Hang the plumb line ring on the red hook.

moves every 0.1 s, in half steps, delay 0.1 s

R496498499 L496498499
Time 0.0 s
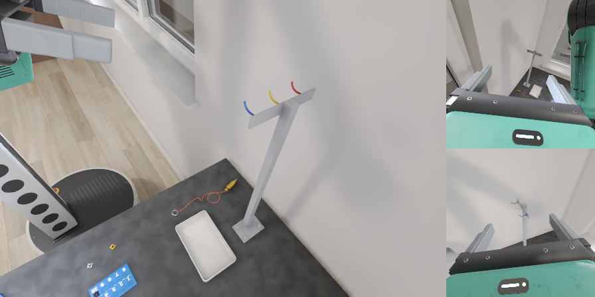C549 R472531317593528525530486405110e426472385 L413499442586522454451505413110e356545538

R499504498
R508516498499500502500
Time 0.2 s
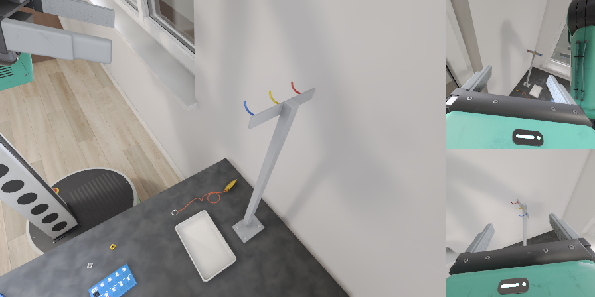C549 R472531317593528525530486405110e426472385 L413499442586522454451505413110e356545538

R517536495500502506500
R527558492499502511500
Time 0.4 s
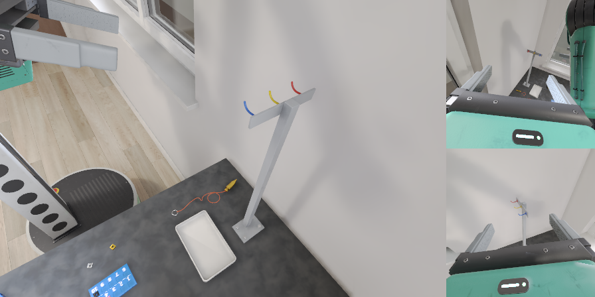C549 R474533317592529525530486405110e427472384 L413499442586522454451505413110e356545538

R531580493498502515500
R532596495498502515500
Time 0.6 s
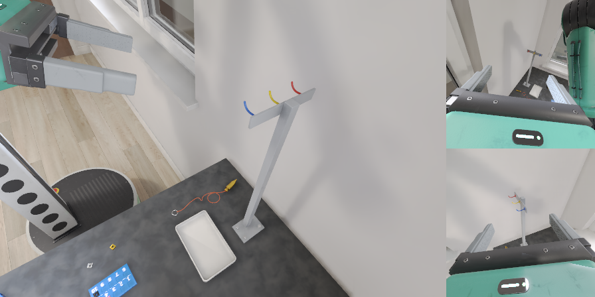C549 R477541316591534524530487405110e431475383 L413499442586522454451505413110e356545538

R527606501499502517500e557538482
R520608505499504517500e554540485
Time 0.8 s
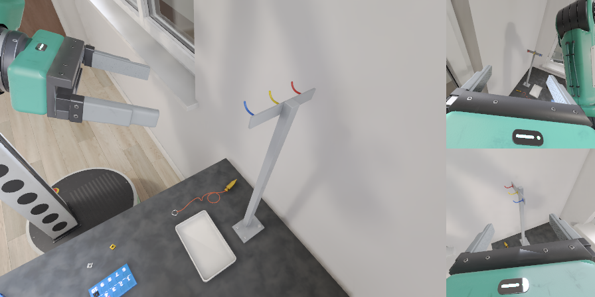C549 R481552315589539523530489405110e438479380 L413499442586522454451505413110e356545538

R512608507497504518500e553542489
R507608510497502518494e553546489
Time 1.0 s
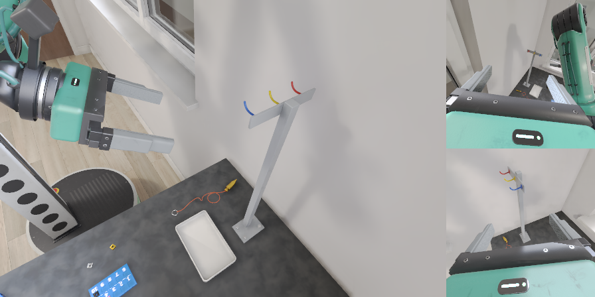C549 R484564316587545522529490405110e444483378 L413499442586522454451505413110e356545538

R504608513499502517500e551548490
R501610516499504519486e547548491
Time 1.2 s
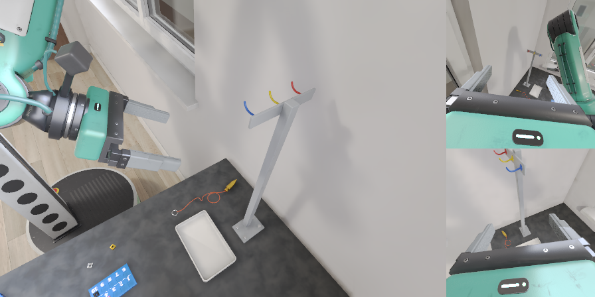C549 R485576317584551521529491405104e450487376 L413499442586522454451505413110e356545538

R495610518497504520500e543548492
R489608520497502518487e543550490
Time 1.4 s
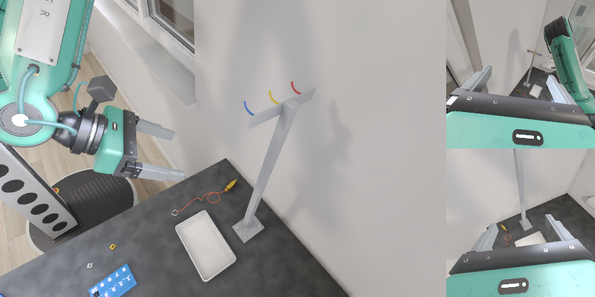C549 R485588319580557519528493404095e455493375 L413499442586522454451505413110e356545538

R485608521497502518500e540552488
R485606521499502517487e540556488
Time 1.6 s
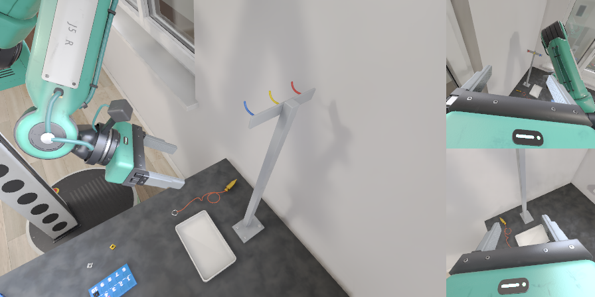C549 R484601321576562518528493404082e459498373 L413499442586522454451505413110e356545538

R482606524499502517500e538556489
R480606524497502520488e532552489
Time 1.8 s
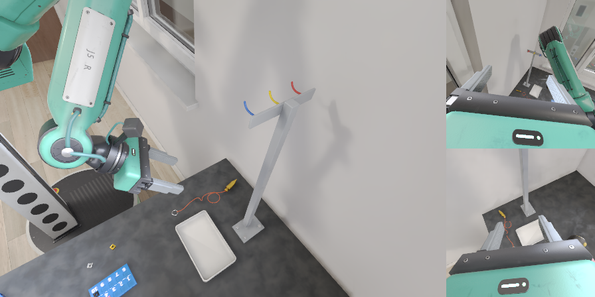C549 R483612324573567517528495404069e464504371 L413499442586522454451505413110e356545538

R476604526497504520500e530556487
R474604524499504517491e532560487
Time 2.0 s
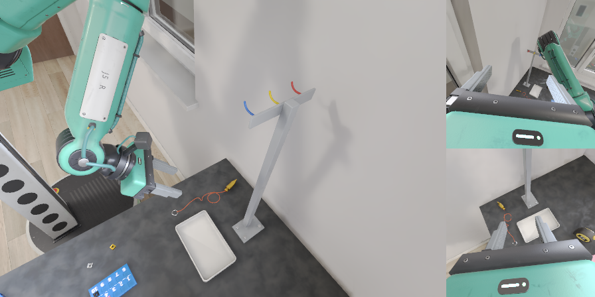C549 R481624326568572516527496404057e467510369 L413499442586522454451505413110e356545538

R472604525499502517500e531564483
R472604525497502518494e533580507
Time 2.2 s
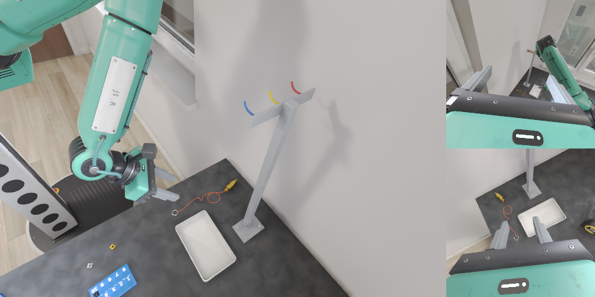C549 R479633328565575515526497403048e471517367 L413499442586522454451505413110e356545538

R470602525497502518500e538604547
R468604526499502519500e534628576
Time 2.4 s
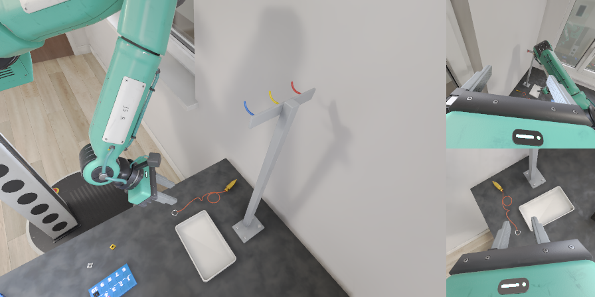C549 R476647331559580513525497403042e475525367 L413499441586522454451505413110e356545538

R469598523499502517500e521628581
R469586517498502515500e508616571
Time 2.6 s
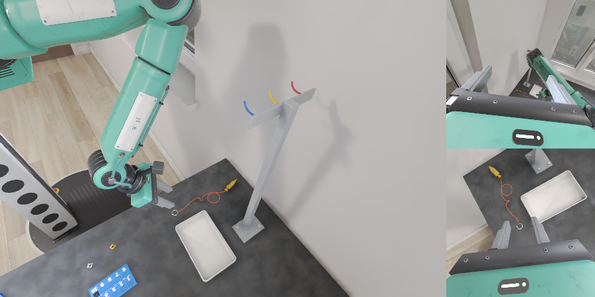C549 R473659334553584513525499403042e479539374 L413499442586522454451505413110e356545538

R474566512499502513500e499594561
R481544507500502508500e495568555
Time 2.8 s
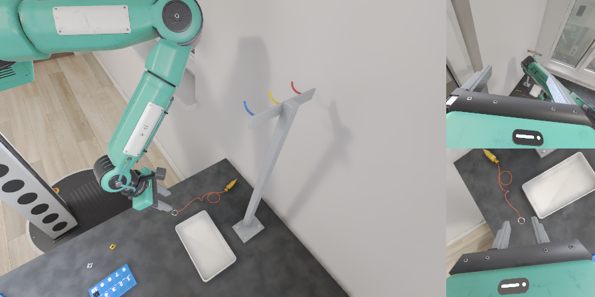C549 R470668336549587512524500403042e480552382 L413499442586522454451505413110e356545538

R488522503499500504500e492544538
R494506502
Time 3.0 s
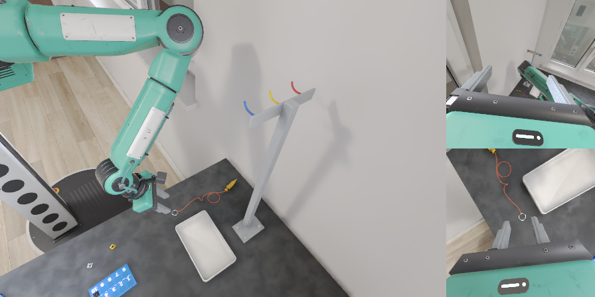C549 R469672336547588511523500403042e479560387 L413499442586522454451505413110e356545538

hold
hold
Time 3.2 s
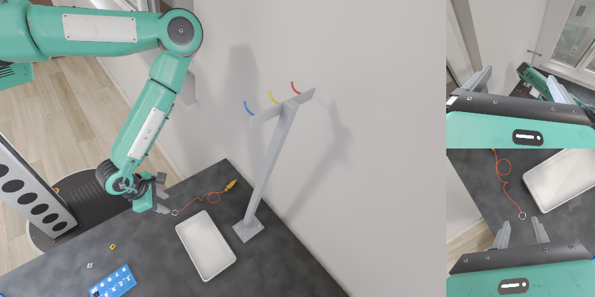C549 R468673336546588511524500403042e479562389 L413499442586522454451505413110e356545538

hold
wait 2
R496494501
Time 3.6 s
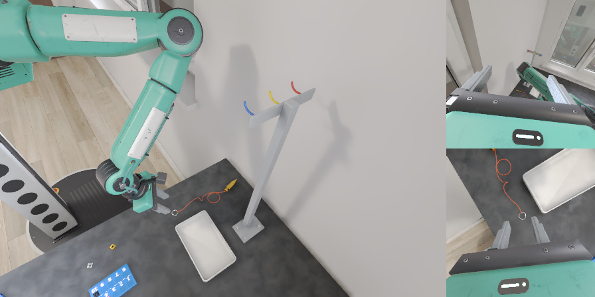C549 R469673336546588511524500403042e479562389 L413499442586522454451505413110e356545538

hold
hold
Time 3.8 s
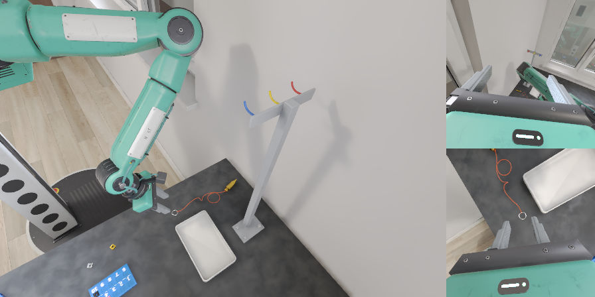C549 R468672337546588511524500403042e479562390 L413499442586522454451505413110e356545538

R498500499500500500485
R504506501e498508513
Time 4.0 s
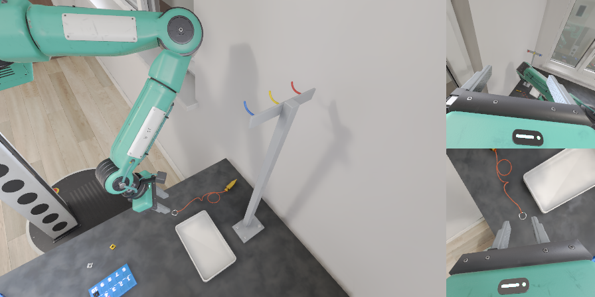C549 R468672337546588511524500403042e479562390 L413499442586522454451505413110e356545538

R511514501e493526525
R518528503e491538534
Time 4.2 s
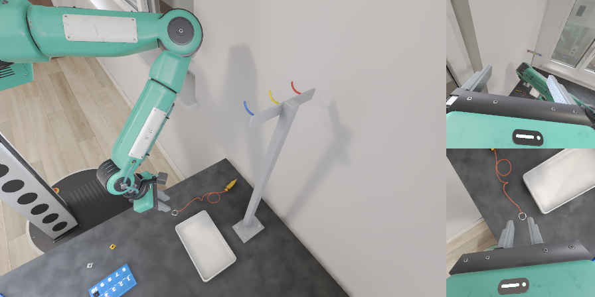C549 R469673337546588511524500403027e479563390 L413499442586522454451505413110e356545538

R523540506e490542524
R522546504e490546522
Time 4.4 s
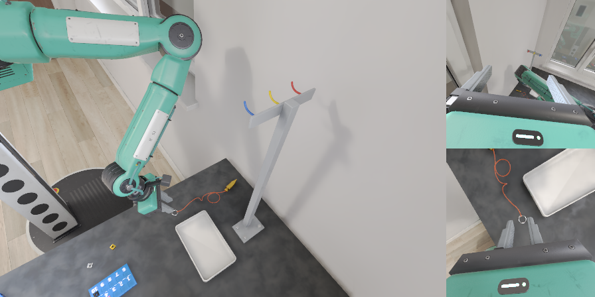C549 R472677337546588511524500403027e478567393 L413499442586522454451505413110e356545538

R515544502e485552529
R507538502e487546520
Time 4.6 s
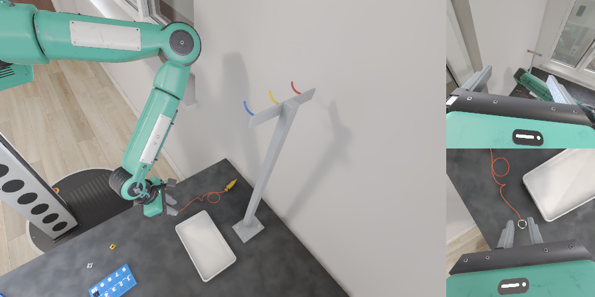C549 R474682337546588511524500403027e477572395 L413499442586522454451505413110e356545538

R501526502
R498516501
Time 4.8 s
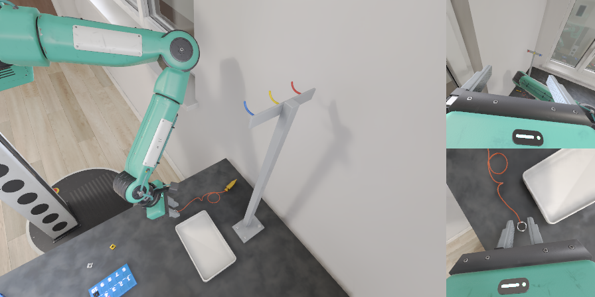C549 R475686338546588511524500403027e475577398 L413499442586522454451505413110e356545538

R498510499
R498504499
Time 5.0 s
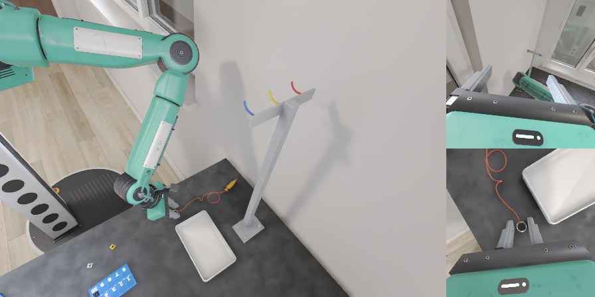C549 R475688338546588511524500403027e475579398 L413499442586522454451505413110e356545538

R498502501500502500473
hold
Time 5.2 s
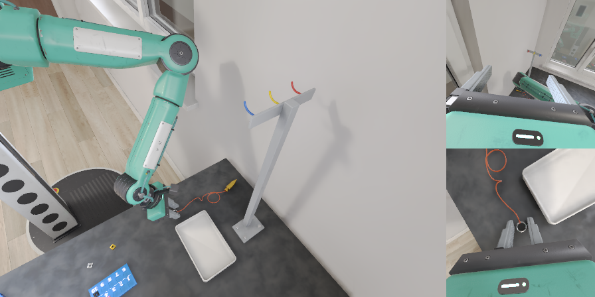C549 R475688338546588511524500403027e475580397 L413499442586522454451505413110e356545538

hold
hold
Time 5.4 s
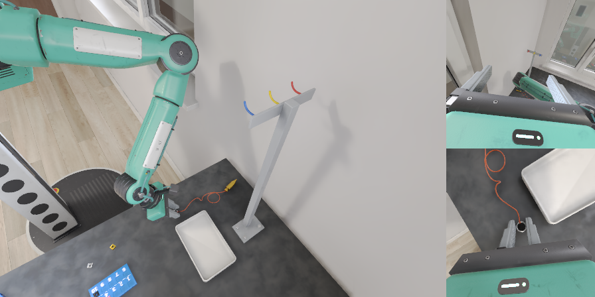C549 R475688337547588510523499403021e475579398 L413499442586522454451505413110e356545538

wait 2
R499492502499496498500
R501480504495492495500
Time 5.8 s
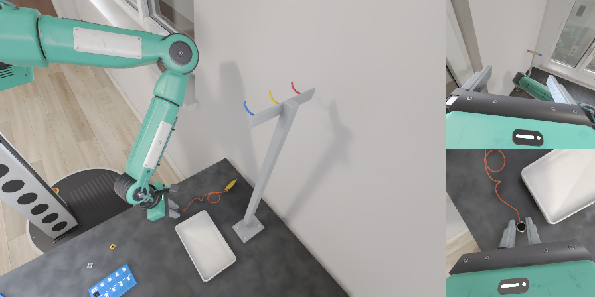C549 R475688337547588511523499403020e475579398 L413499442586522454451505413110e356545538

R508460506491490492500e496478522
R516444514491490490500
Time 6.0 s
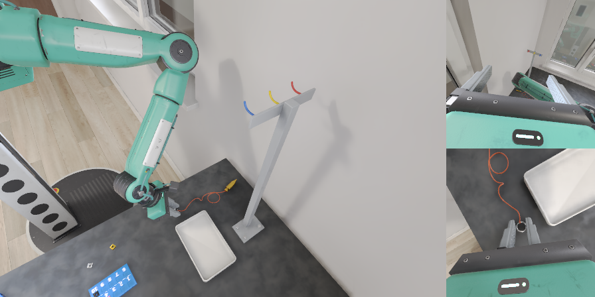C549 R476686338548587510527496404020e474579399 L413499442586522454451505413110e356545538

R529432523490490488500
R544426531490490486500e472466579
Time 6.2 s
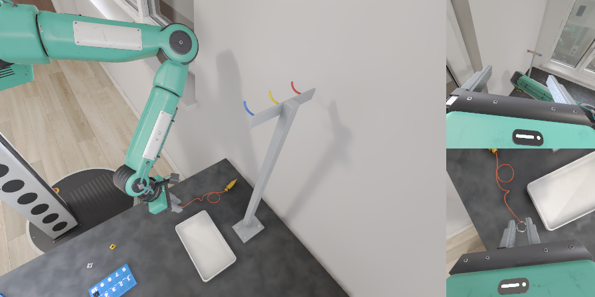C549 R478679340551586509530492405020e474575402 L413499442586522454451505413110e356545538

R557424538490488486500e464470585
R560424541490486486500e468454576
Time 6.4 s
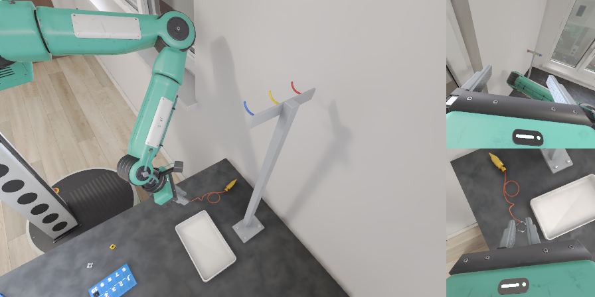C549 R484671343554584508533487407020e472571410 L413499442586522454451505413110e356545538

R562426543488486487500e468446563
R564428542487486485500e467446559
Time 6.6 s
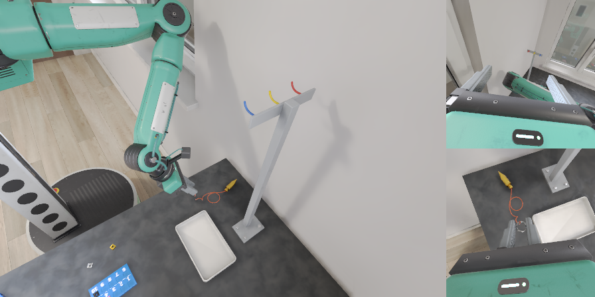C549 R491663348558581507538482409020e468567418 L413499442586522454451505413110e356545538

R564428542487486485500e465454552
R562426543487486483500e464456548
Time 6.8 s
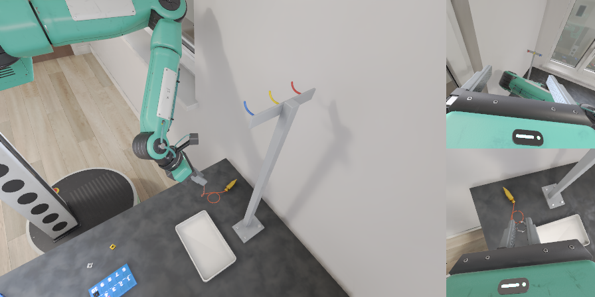C549 R498656353562579507541475412020e465561424 L413499442586522454451505413110e356545538

R560424543487484483500e462460548
R558424542485484484500e461464544
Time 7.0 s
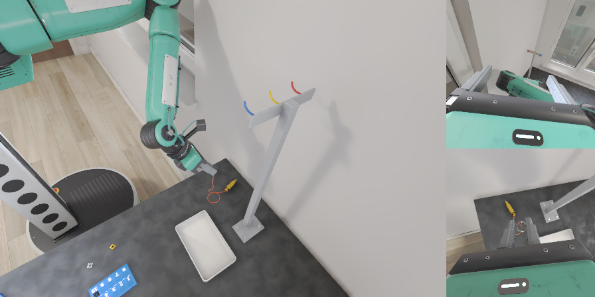C549 R505648357566575506544468416020e461556429 L413499442586522454451505413110e356545538

R557420540485484484500e463464538
R554418537487484483500e466468533
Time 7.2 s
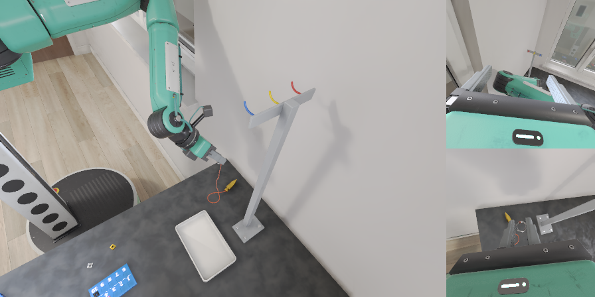C549 R512640362569572506548461421020e457552434 L413499442586522454451505413110e356545538

R549414534487484485500e466468528
R542410530487484485500e468468526
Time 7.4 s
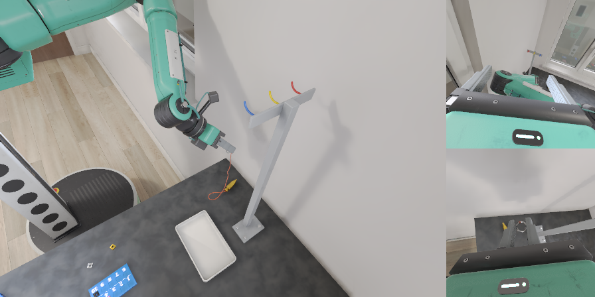C549 R518631366573568507550454426020e453548437 L413499442586522454451505413110e356545538

R531404522487484483500e469466523
R521398515487484483500e472462518
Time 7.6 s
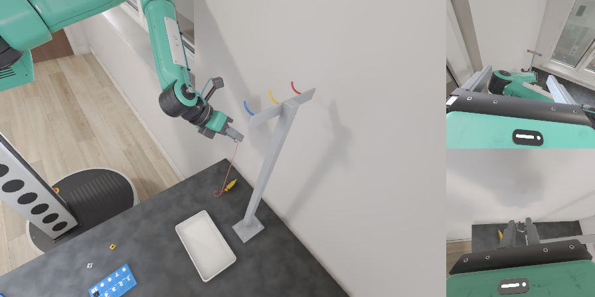C549 R523621369576564509551448432020e450544440 L413499442586522454451505413110e356545538

R508396506487486485500e473460514
R501392502487486485500e474460512
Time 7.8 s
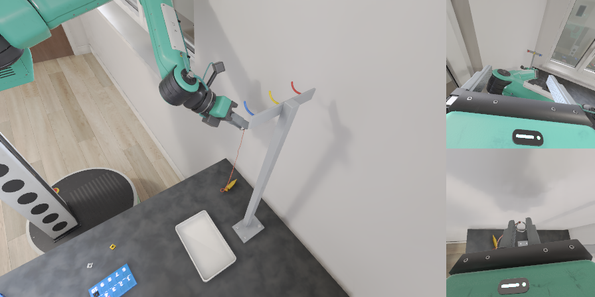C549 R525610370579560510552442438020e447540442 L413499442586522454451505413110e356545538

R496392501487486485500e474460510
R496394499488486487500e476458505
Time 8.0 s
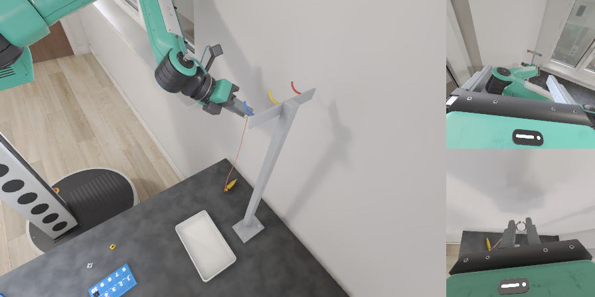C549 R525599370582556511552436443020e444535443 L413499442586522454451505413110e356545538

R496394499488488487500e475456501
R498394499490488488500e479458498
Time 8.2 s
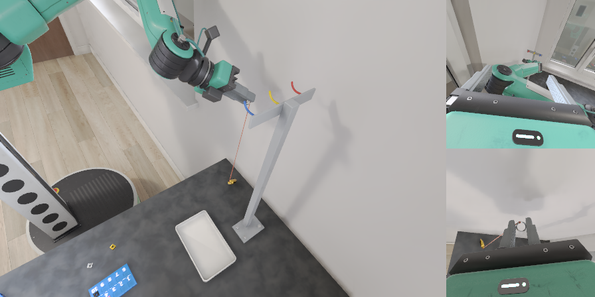C549 R524588370584553513552431449020e442531443 L413499442586522454451505413110e356545538

R498396492490488488500e484458494
R498400486491490490500e488458487
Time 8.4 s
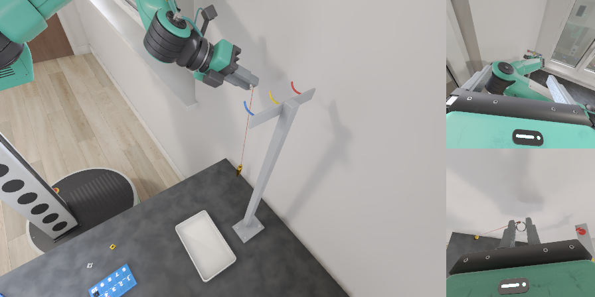C549 R524577370585550515551427454020e439526443 L413499442586522454451505413110e356545538

R500414479493492490500e497464482
R502430472493492491500e508472477
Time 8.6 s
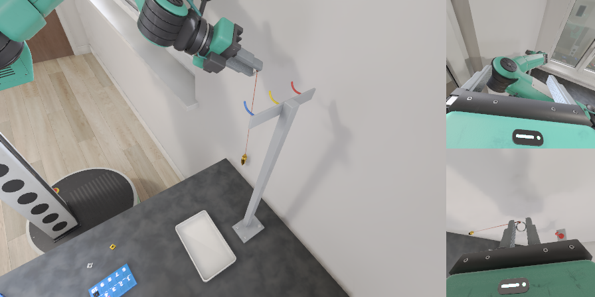C549 R525566368586548516550424458020e438521442 L413499442586522454451505413110e356545538

R505450465e516478475
R505468465e518484474
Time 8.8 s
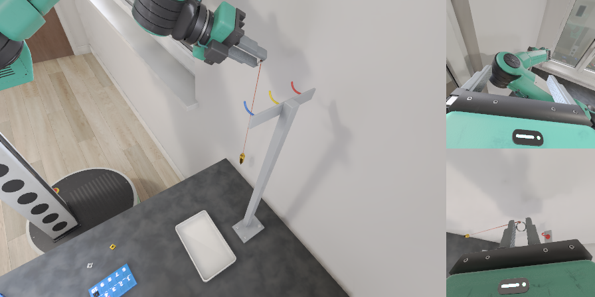C549 R525560365587546517549422461020e439517439 L413499442586522454451505413110e356545538

R505482465e520490476
R503492466e522496475
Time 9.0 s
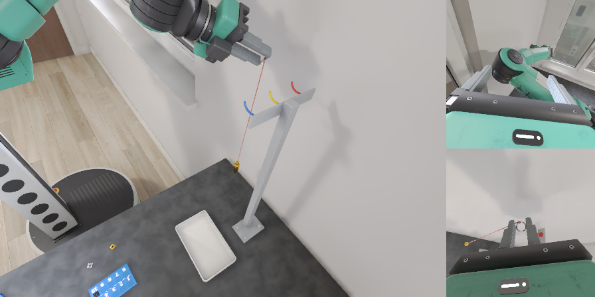C549 R526557361587546517549422461020e441515436 L413499442586522454451505413110e356545538

R503498466e524498474
R503498466
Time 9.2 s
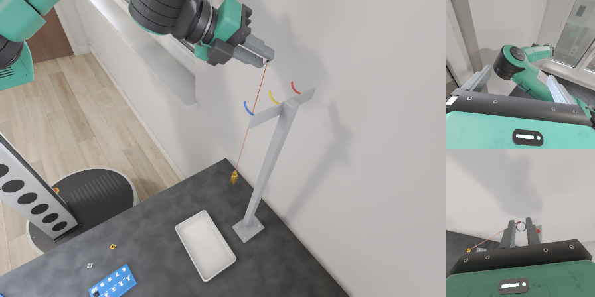C549 R527557358587546517549422461020e443514433 L413499442586522454451505413110e356545538

R502496464
R503496466
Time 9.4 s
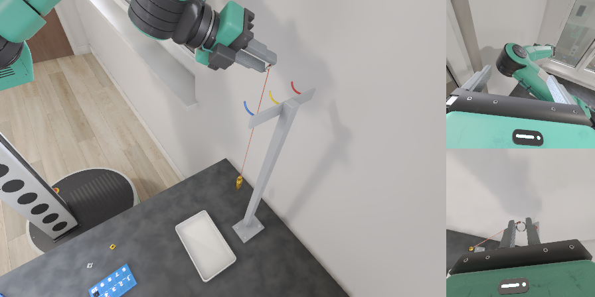C549 R527557354587546517549422461020e446513430 L413499442586522454451505413110e356545538

R504496470
R501498473499500498500
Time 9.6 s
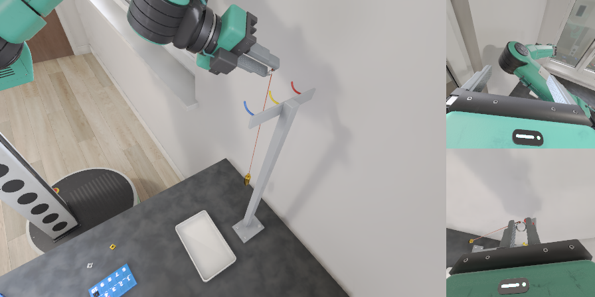C549 R528557350587546517549422461020e448513427 L413499442586522454451505413110e356545538

R498498480
R499496490
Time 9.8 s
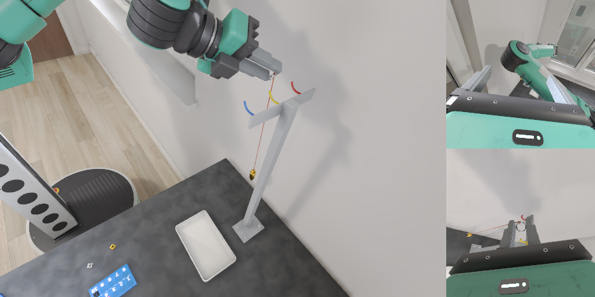C549 R529557347587546517549422462020e450513424 L413499442586522454451505413110e356545538

hold
R496496499
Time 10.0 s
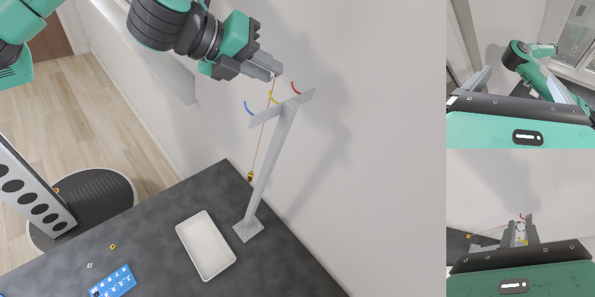C549 R529557347587546517549422462020e451513423 L413499442586522454451505413110e356545538

hold
hold
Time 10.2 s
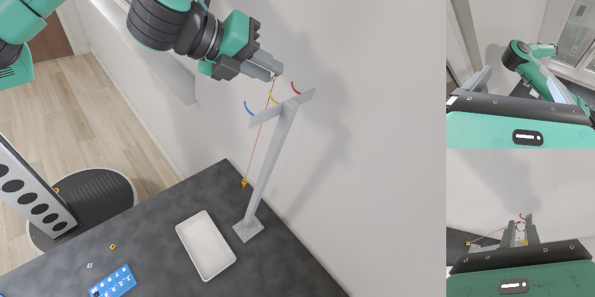C549 R529557347587546517549421462020e451513423 L413499442586522454451505413110e356545538

hold
hold
